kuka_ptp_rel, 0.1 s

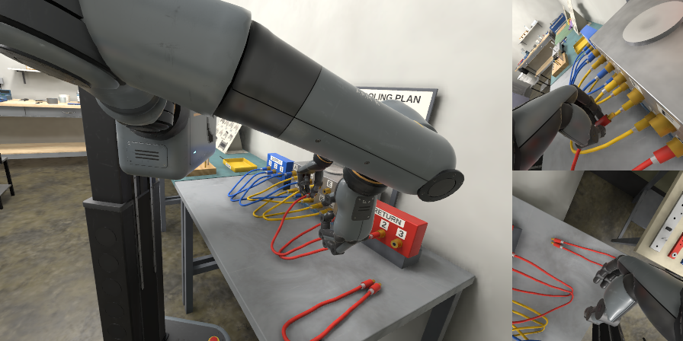R joints 91 93 -103 104 -52 72 -97, 452 -204 1053, -34 80 -50, 19 -46 -87, 48, tips 17 15 124, 26 79 125, 6 79 125, -13 40 66. L joints 76 60 -84 95 -89 104 -4, 460 203 943, 3 -12 -99, 61 -79 11, 9, tips 17 -35 122, 25 -61 124, 6 -59 124, -13 -42 57. Torso joints 686. Base. Camera 346 -657 1279, -10 95 -30, 99 13 8

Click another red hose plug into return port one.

R: PTP_REL {A1 0.01, A2 -0.07, A3 0.00, A4 -0.04, A5 0.00, A6 0.00, A7 0.03}
R: GRIP(47.7)
L: PTP_REL {A1 0.08, A2 0.11, A3 -0.08, A4 -0.82, A5 -0.21, A6 0.12, A7 -1.48}
L: GRIP(0.0)
